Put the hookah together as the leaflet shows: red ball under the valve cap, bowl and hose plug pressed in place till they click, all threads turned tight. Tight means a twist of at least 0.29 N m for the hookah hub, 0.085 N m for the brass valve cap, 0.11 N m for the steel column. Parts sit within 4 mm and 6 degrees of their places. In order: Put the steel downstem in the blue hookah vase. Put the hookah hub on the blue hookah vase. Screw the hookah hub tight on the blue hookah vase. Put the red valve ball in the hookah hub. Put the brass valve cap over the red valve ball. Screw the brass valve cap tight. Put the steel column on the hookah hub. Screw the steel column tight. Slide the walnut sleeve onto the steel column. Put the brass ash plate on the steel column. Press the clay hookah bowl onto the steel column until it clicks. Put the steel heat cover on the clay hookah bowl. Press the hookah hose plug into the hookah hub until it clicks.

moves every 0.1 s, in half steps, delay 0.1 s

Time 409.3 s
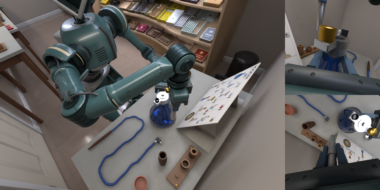C551 R517607328501600500487500599021e449573302 L507640347474500403403500526046e493646469

R475466589500462502500e507464514
R475472587500462502500e509464517
R478476579500466500500e515482517
R483482559502474500500e513492513
R490488538502484500500
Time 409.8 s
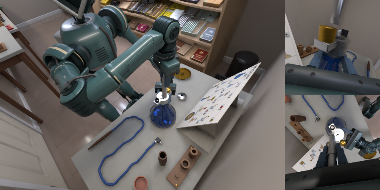C551 R510600349500600500456500590021e452566307 L507640347474500403403500526046e493646469

R495494518500492500500
hold
hold
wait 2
R500502500
R500504500502500500500
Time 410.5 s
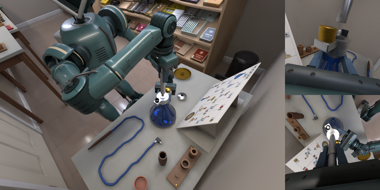C551 R510599351500600500453500588021e453566307 L507640347474500403403500526046e493646469

R500510500
R500512502
R500514502
R500514500
R500514500
